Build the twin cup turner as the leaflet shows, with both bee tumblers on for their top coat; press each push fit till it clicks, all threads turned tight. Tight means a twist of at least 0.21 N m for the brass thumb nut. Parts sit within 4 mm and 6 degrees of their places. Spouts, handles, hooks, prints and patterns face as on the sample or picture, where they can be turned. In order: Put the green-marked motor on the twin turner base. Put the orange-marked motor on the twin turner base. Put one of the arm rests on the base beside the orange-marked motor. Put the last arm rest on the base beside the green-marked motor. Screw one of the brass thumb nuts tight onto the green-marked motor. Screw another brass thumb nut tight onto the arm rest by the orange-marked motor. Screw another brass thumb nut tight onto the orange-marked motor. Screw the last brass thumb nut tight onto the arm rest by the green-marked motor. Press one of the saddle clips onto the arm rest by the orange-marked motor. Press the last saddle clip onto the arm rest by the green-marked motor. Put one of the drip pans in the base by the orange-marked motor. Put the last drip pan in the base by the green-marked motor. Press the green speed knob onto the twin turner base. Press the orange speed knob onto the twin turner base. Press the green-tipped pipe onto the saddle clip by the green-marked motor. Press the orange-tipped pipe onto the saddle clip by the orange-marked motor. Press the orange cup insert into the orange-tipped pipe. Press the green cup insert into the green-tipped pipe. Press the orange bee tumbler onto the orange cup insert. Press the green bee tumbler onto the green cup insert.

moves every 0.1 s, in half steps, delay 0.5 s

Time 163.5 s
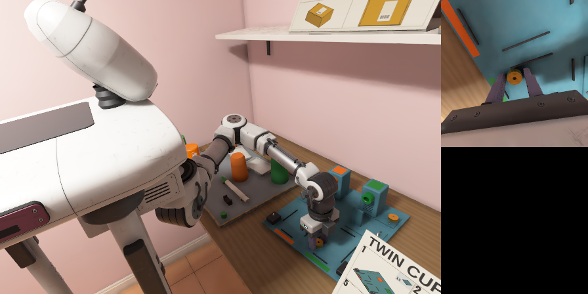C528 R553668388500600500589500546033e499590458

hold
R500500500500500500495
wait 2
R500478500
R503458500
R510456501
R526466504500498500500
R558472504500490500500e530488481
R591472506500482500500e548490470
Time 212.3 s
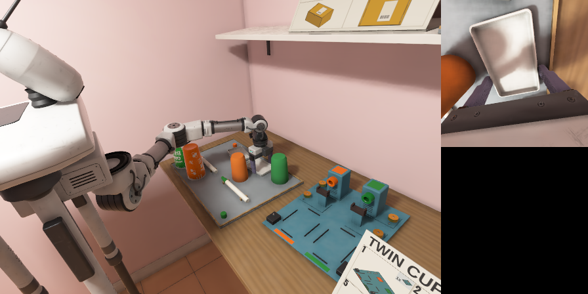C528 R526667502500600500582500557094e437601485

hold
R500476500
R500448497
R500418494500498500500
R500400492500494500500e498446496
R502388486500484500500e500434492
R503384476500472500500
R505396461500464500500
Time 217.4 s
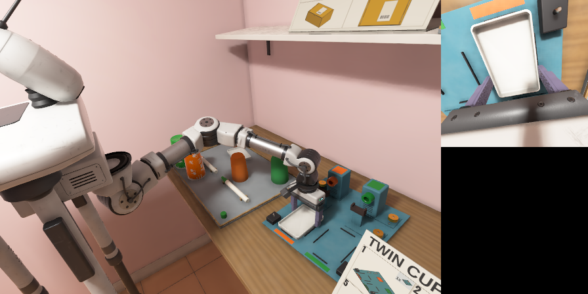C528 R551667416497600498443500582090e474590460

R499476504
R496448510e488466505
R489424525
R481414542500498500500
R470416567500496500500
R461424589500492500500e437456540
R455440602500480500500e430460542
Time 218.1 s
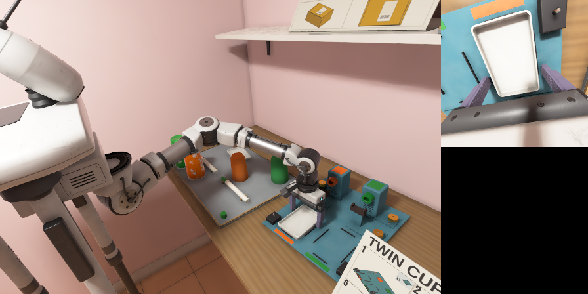C528 R551665417497600498443500582104e474589460

R452454608501470501500e427468540
R453466613501464501500e430488539
R453472616501462501500e431508541
R451478618501460501500e435508536
R454482617500460500500e438498528
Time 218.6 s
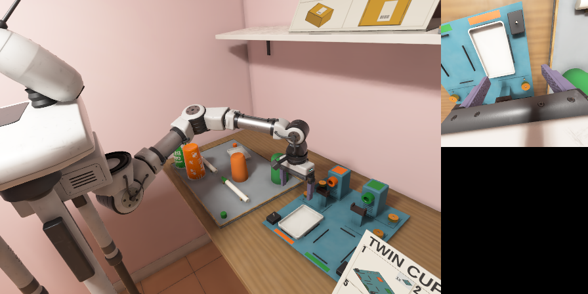C528 R545644431498600498440500580104e463578467

R456486619501460499500e443494522
R456490619503460500500e450496517
R456496619503460500500e458498514
R456502619501460501500e462506512
R456512619501460501500e468514512
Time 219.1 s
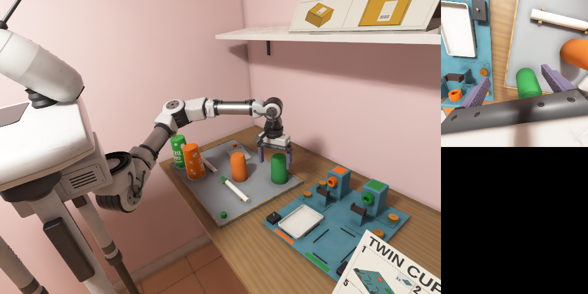C528 R532634461498600498418499557104e444575478

R456524616503460500500e474516511
R453536613501460499500e478522513
R454544609501462499500e484528512
R454554606503462500500e489536512
R456560600503464500500e496540510
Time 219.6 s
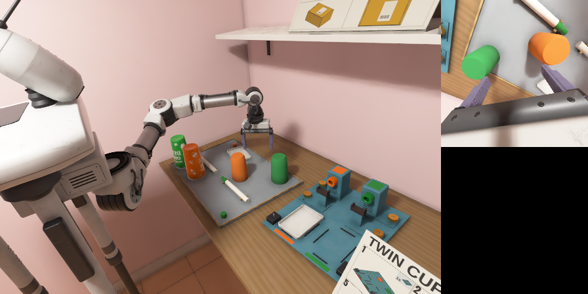C528 R521632493499600498403499522104e431575482

R461562589501472499500e503538508
R466556574501480499500e505538507
R475548552
R483538534501496501500
R494520516
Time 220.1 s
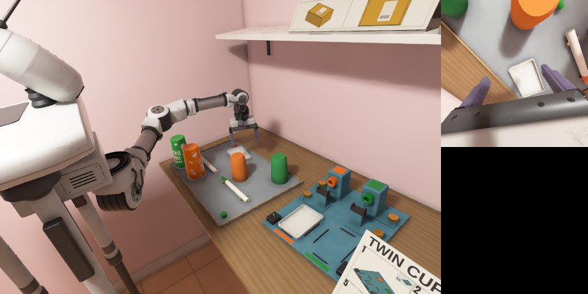C528 R508642523500600499401500486104e426582486

hold
hold
hold
R500516500
R501532501
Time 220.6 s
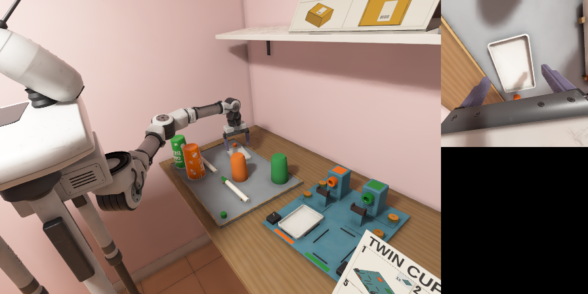C528 R500656541500600500405500470104e427591487

R500540500499502499500
R501538499
R501530499
R500522500
R500512500
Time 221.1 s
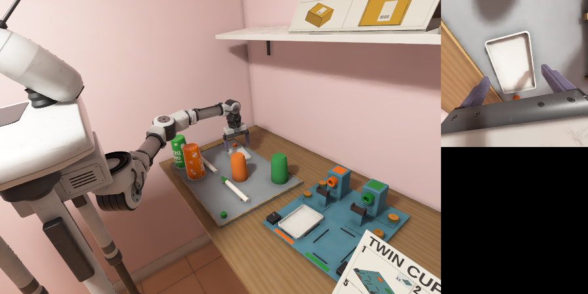C528 R500659542500600500405500470104e427592487

hold
hold
R500498500500500500497
R500498500500500500496
R500500500
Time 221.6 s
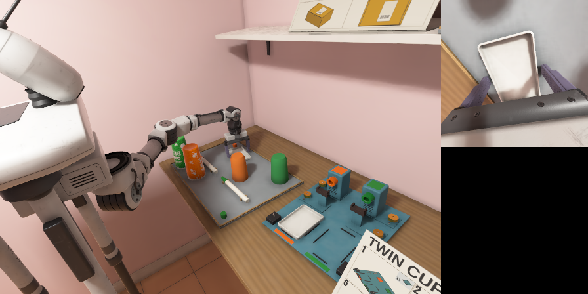C528 R500667542500600499404500470104e428598488

R500500500500500500497
hold
R500500500500500500497
hold
R500500500500500500497
hold
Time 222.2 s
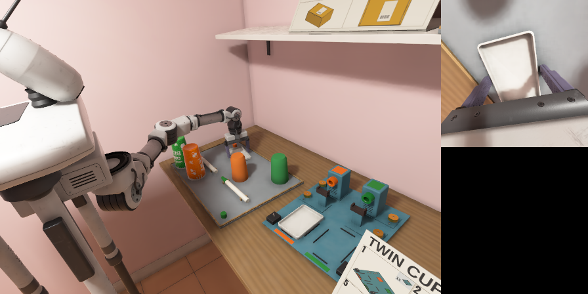C528 R500667542500600499404500470097e428598488

R500500500500500500497
hold
hold
hold
hold
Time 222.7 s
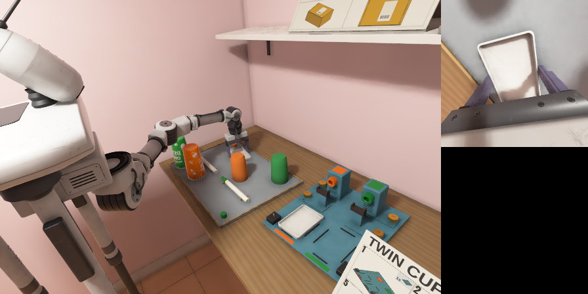C528 R500667542500600499404500471090e428598488

R501474499e497480497
R503446497500502500500e500464497
R506416490500506500500e501452496
R513400477500512500500
R523392459500518500500
R531396442500524500500
R541410424500528500500e504448487
R549428409500530500500e510450485
R555448396499532501500e517460483
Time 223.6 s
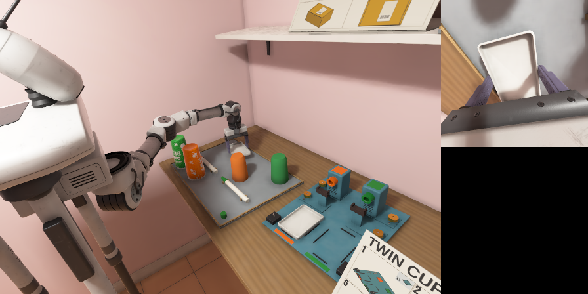C528 R501657541500600499404500472090e428591487

R555462391499532501500e520472486
R556476386500530500500e522480487
R554484385500530500500e528484487
R553494384500530500500e533490487
R551498382500530500500e537494485
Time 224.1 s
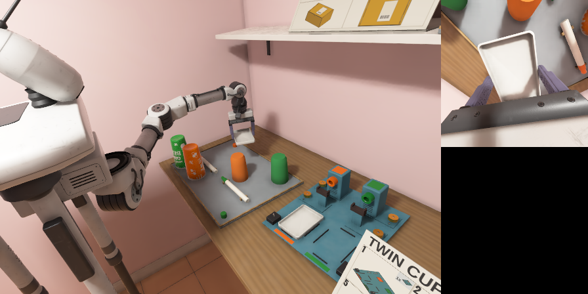C528 R510632523501600500400501495090e428577484

R547504381497530500500e540500485
R546508380497532500500e543500482
R543514380500532500500e547502480
R543520380500530500500e553504477
R540524380499530499500e554508476
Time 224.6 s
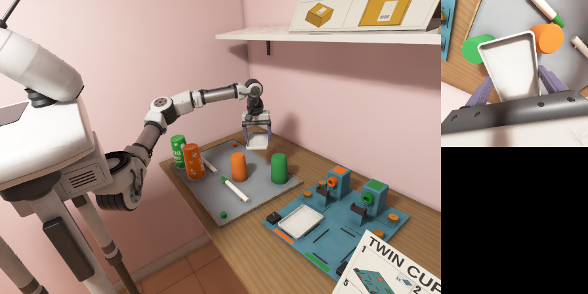C528 R524625493500600500403500523090e434572480

R539528382499530499500e558510471
R539532382500530500500e561518468
R539536382500530500500e565522464
R539542384500530500500e567524458
R540546389500528500500e568524451
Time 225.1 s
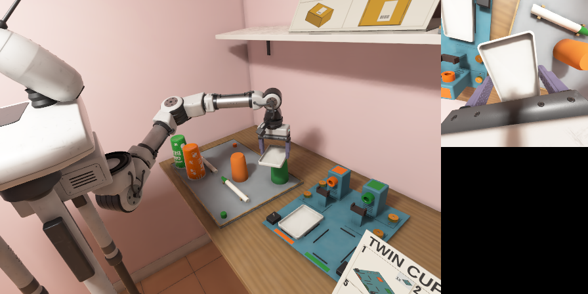C528 R536628461500600500413500550090e447572475

R542550390499524499500e571530445
R543552391499518499500e572534438
R545556393500510500500e570540431
R547558397500504500500e564538426
R543558410e553534429
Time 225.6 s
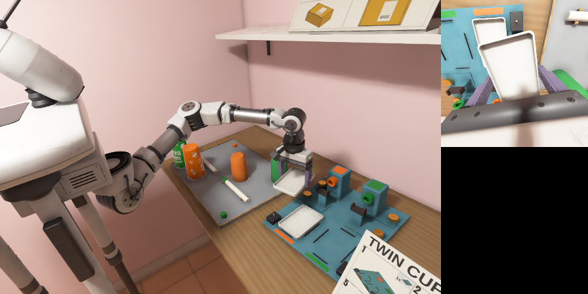C528 R547638429500600500431500572090e464576466

R535552424
R527544446499500499500
R519534466
R509518484
R503504494
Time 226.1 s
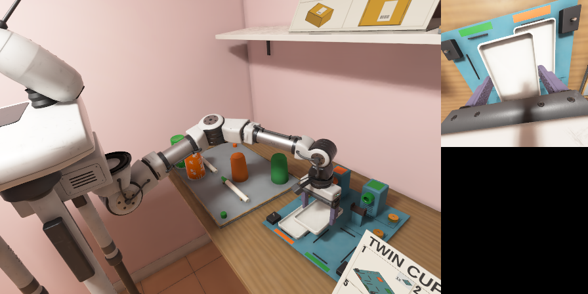C528 R559652400499600500442500581090e482586448

hold
hold
R500504500500502500500
R500508500
R500510500
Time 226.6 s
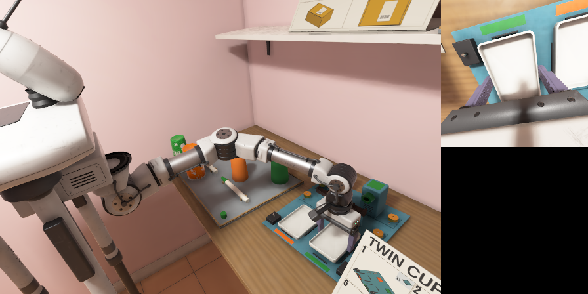C528 R565663386499600500442500581090e490593437

R500510500
R500508500
R500506500
R500506500
R500506500
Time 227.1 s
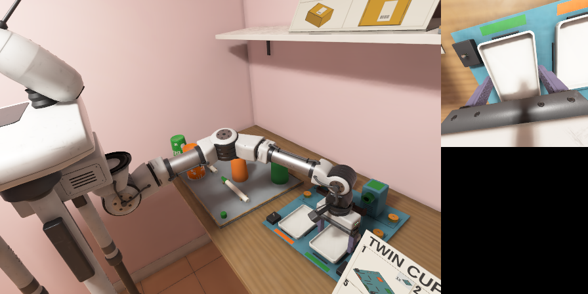C528 R565664386499600499443500582090e490593437

R500504500
R500504500
hold
hold
R500500500500500500514
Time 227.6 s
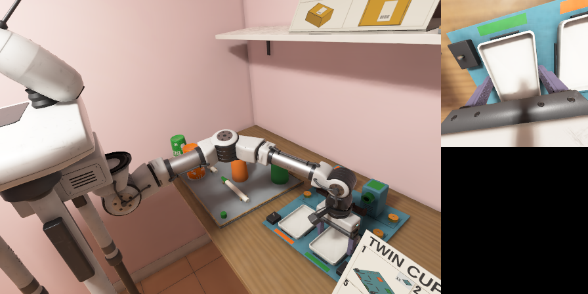C528 R565666386500600500443500582090e490595437

hold
hold
hold
hold
hold
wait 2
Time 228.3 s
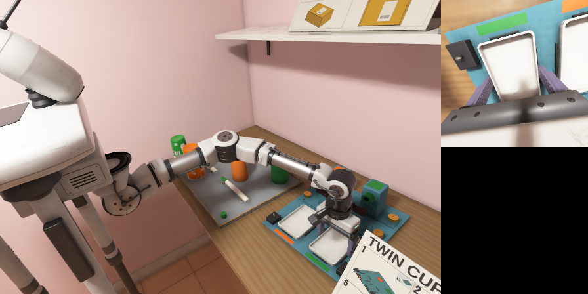C528 R565667386500600500443500582090e490595436

R497476500e499484501
R492452503e493466507
R481438510
R467438519
R445450531500504503500
R423466541499510504482e454468566
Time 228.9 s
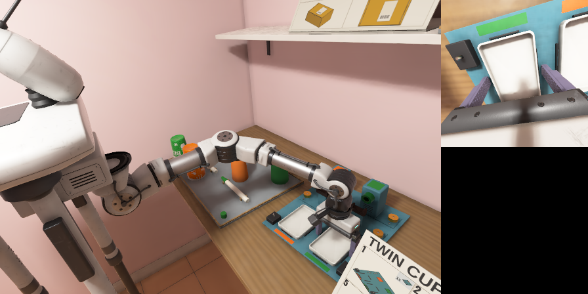C528 R565667386499600500443500582104e490595437

R404486551499516507500e442474577
R393498557499522510460e435482579
R387504560498524514500e431494578
R386504559498526514460e425492572
R386504559496526513470e422494567
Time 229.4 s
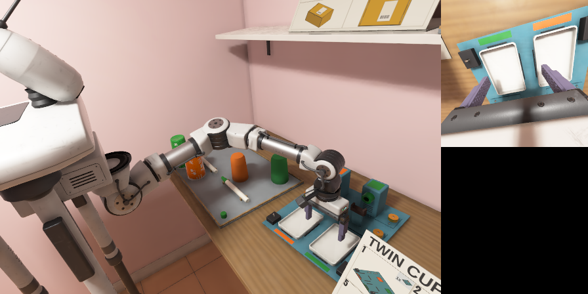C528 R555652391499600500444500583104e485586444

R384506560496526513480e417498563
R384506560495526514500e411500560
R386504559495526514500
R386504559495526514500
R390508557494524513500e403506542
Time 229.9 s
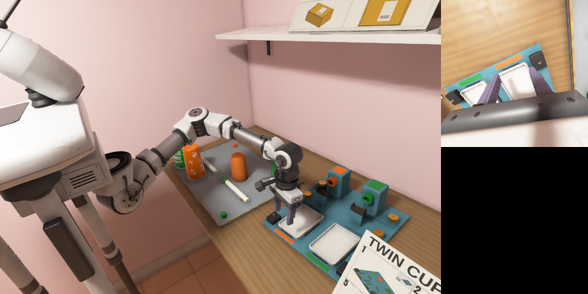C528 R527651407490600499463497593051e467581465

R401508551494520510500e406502534
R415510545496514507500
R438512533499508504500
R459512522500504503500
R479508511
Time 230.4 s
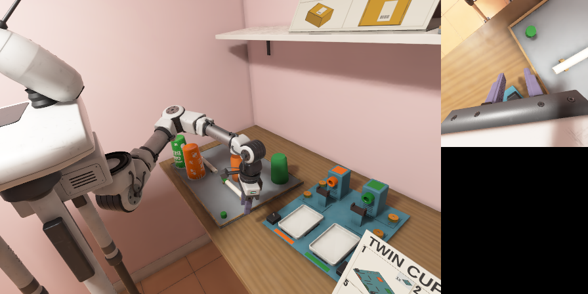C528 R496653423479598499486498599038e443581480

hold
hold
hold
R500500500
R500502500
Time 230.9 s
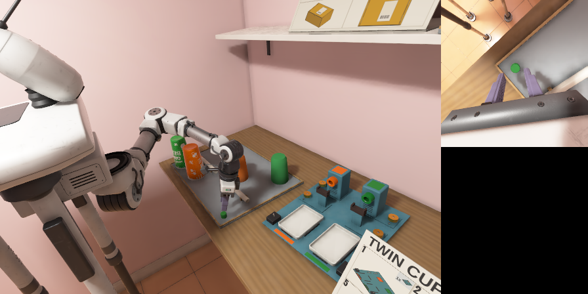C528 R479655432475597499495500600038e423583486

R499518499499500501500
R499534499
R497542500
R497540500
R499532499e503510503
R499522499
R500512500
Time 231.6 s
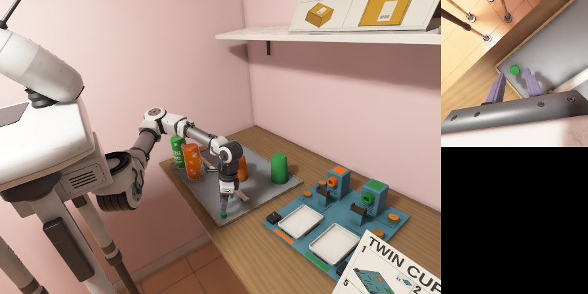C528 R479657432474597499495500600038e423584487

R500504500
hold
R500498500500500500462
hold
R500500500
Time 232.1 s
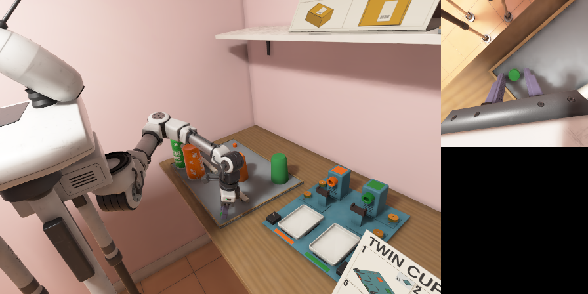C528 R478666432474596499495500600038e424588487

hold
hold
hold
hold
hold
